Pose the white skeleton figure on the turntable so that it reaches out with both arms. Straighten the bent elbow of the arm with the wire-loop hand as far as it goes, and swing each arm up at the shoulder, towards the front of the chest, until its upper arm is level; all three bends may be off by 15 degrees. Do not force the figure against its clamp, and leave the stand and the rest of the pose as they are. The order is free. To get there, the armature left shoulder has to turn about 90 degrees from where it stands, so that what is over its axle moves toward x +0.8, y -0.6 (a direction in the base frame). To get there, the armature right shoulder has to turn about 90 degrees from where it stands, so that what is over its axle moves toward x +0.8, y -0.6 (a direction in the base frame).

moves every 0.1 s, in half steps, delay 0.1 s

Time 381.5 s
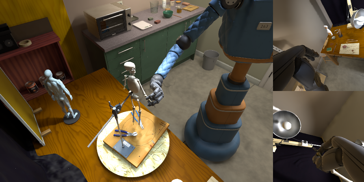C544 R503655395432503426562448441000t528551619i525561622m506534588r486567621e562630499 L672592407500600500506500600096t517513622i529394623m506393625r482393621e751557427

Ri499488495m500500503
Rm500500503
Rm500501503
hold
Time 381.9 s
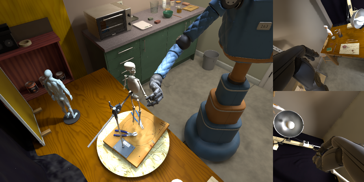C544 R502655396432502427564452440000t528551618i525562622m506533590r486567621e561629498 L672592407500600500506500600096t517513622i529394623m506393625r482393621e751557427

R494504506503502502500m500502501
R490506508504502505500m500502500
R490506508504502505500i499488495m500502499
R490504508504502505500
Ri499488496
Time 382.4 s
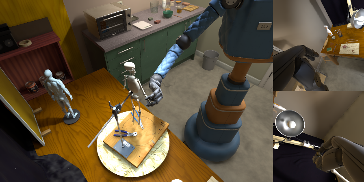C544 R501655396431501427565455439000t528551618i525562622m506535588r486567621e561629498 L672592407500600500506500600096t517513622i529394623m506393625r482393621e751557427

R493504508m500500502
Rm500499502
Rm500498502
Rt496488505i500502499m500497502
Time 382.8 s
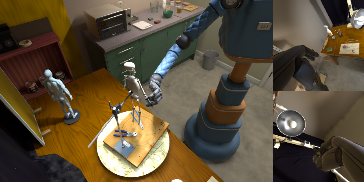C544 R501656396431500427565456438000t528552618i525563622m506534589r486567621e561629498 L672592407500600500506500600096t517513622i529394623m506393625r482393621e751557427

Rt495480505i501506499m500498501
Rt496481504m500499500
Rt498485502i501506499m500502498
Ri501506499m500504500
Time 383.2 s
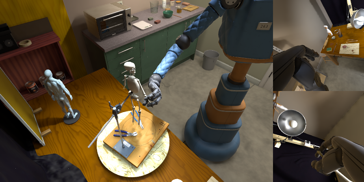C544 R500656397431501428565456438000t523536623i526569622m506532591r486567621e561629498 L672592407500600500506500600096t517513622i529394623m506393625r482393621e751557427

Ri500504500m500503499
R505496503i500500501m500502500
Ri500497501
Ri499495501m500499500
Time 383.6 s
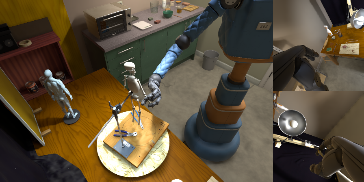C544 R500657397431501428565456438010t523528624i526573622m506535589r486567621e561629498 L672592407500600500506500600096t517513622i529394623m506393625r482393621e751557427

Ri499494501
Ri499494501
Ri499494501
Ri499493500
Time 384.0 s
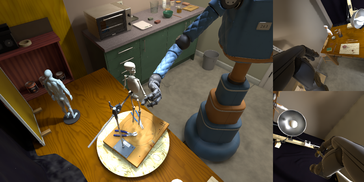C544 R500656396431501428565456438007t522528624i526569624m506534589r486567621e561629498 L672592407500600500506500600096t517513622i529394623m506393625r482393621e751557427

R503496502i499494499
R511492497i500496498
R520486493i500501499m500500501
R521486496497498494500i501506499
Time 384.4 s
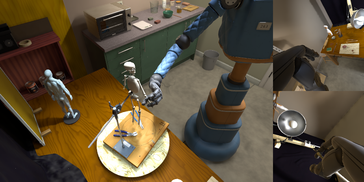C544 R502655395431501428565456437005t522528624i525565622m506534589r486567621e561630500 L672592407500600500506500600096t517513622i529394623m506393625r482393621e751557427

R514490504491498488500i500505500m500500502
R511492509489498484500i500501501m500500501
R512492512488496481500i500497501m500500499
R516486524490498485500m500500499
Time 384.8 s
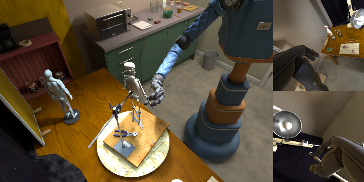C544 R504655396433504426560444442007t522528624i526569623m506534590r486567621e562631502 L672592407500600500506500600096t517513622i529394623m506393625r482393621e751557427

R516480535495502492500i500498501
R507468539500504500500
R494458534506504506500i500500501
R484454523508506510500
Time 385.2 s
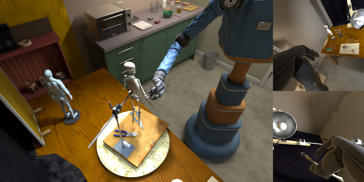C544 R505649404431506428557443441006t523528624i525567624m506534589r486567621e562632514 L672591407500600500506500600096t517513622i529394623m506393625r482393621e751557427

R477456515508506510500
R471468502507504509500
R470480492504504505500
R476490486
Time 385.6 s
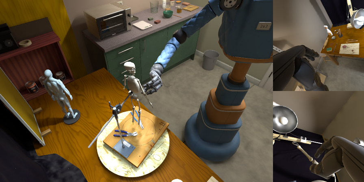C544 R499643404428505430558450436006t523528624i525567625m506534589r486567621e559629516 L672592407500600500506500600096t517513622i529394623m506393625r482393621e751557427

R483496485
R492496490
hold
hold
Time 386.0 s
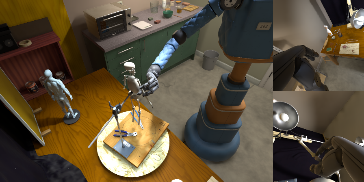C544 R496642401428505431558450436006t523528624i525567625m506534589r486567621e557627511 L672592407500600500506500600096t517513622i529394623m506393625r482393621e751557427

R502496504
Rt501507500i499494500r501493500
Rt503521494i499488496r501489496
Rt503522494i499488496r501489496
Rt503521493i499488496r501489495
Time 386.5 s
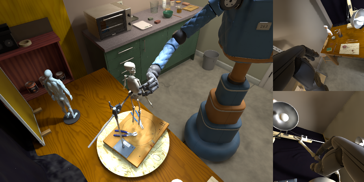C544 R496642401428505431558450436000t524535623i525561624m506534589r486561620e557627511 L672592407500600500506500600096t517513622i529394623m506393625r482393621e751557427

Rt502518493i499489495r501489495
Rt503519491i499489495m500501501r501489494
Rt503519491
Rm500502503
Rm500502504r501490495
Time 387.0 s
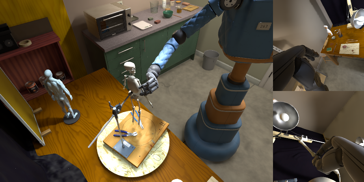C544 R495642401428506431558450435000t525545621i524555621m506534588r487555617e557627511 L672592407500600500506500600096t517513622i529394623m506393625r482393621e751557427

Rm500503505
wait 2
R505496503503496495500
R505498503509490489500
R505500503512486484500
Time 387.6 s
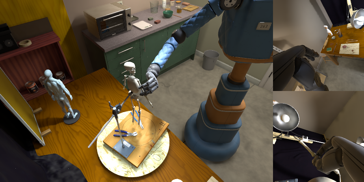C544 R495642401431510429559451436000t525544621i524556622m506534588r487554617e554624512 L672592407500600500506500600096t517513622i529394623m506393625r482393621e751557427

R507500504516484481500m500501502
R509500508516478481500m500501504r500494497
R513500513514474485500
R516498516514472485500i499489495m500503507r500495497
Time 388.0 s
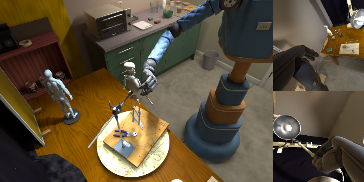C544 R496643403444525421562451439000t524544621i524556622m506533586r487550615e547613514 L672591407500600500506500600096t517513622i529394623m506393625r482393621e751557427

R518496517513472482500m500504508
R519494518515474479500m500505509
R519490518516476477500
R518490517515482479500
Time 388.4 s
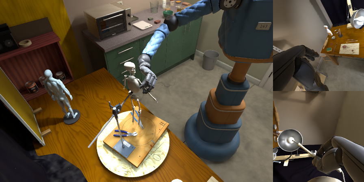C544 R499643405461539417566449445000t524544621i524557622m506533587r487550615e543605513 L672592407500600500506500600096t517513622i529394623m506393625r482393621e751557427

R517490515513488482500m500501503
R514492511507494488500m500501505
hold
Rm500503506
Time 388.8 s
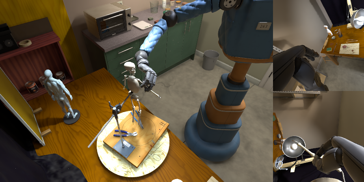C544 R500642407470549418564447445000t524545621i524557622m506532587r487551615e540598513 L672592407500600500506500600096t517513622i529394623m506393625r482393621e752557427

R510496503499498497500m500504508
Rm500505509
hold
R511494504501498498500
